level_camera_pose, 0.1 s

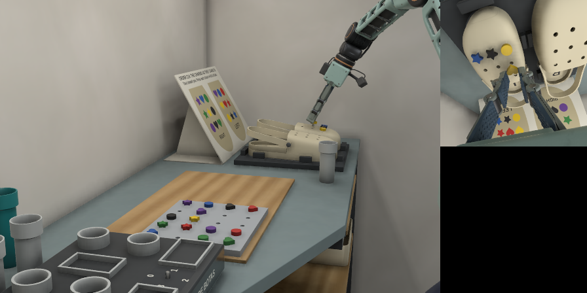R 296 272 1702, -44 89 13, -29 0 -96, 21. Base. Camera 401, 0 21 98, 100 0 0
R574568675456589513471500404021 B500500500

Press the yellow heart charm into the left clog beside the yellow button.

R574569675456589513471500404009
